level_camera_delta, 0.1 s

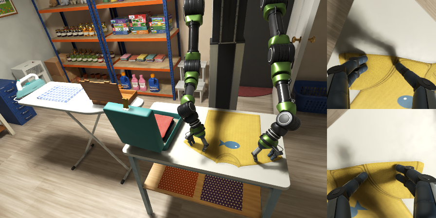R 98 826 759, 0 100 0, -68 0 73, 62, tips 0 -40 146, 12 39 146, -12 39 146. L 412 826 644, 0 100 0, -99 0 -16, 62, tips 0 40 146, 12 -39 147, -12 -39 147. Base. Camera 846, -7 58 81, 99 12 0

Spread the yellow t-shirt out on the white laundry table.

R500502500500500500501t500499500i500500500m500500500 L501500500500500500501t500500500i500500500m500500500 B500500500
